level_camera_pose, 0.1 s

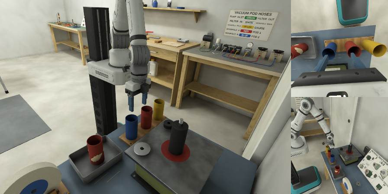R -16 384 595, 0 100 -1, 66 1 75, 73. Base. Camera 549, 2 50 87, 100 -5 0
R496596399500600499566501575073 B500500500

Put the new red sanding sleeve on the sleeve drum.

R503598406500600499566500575073
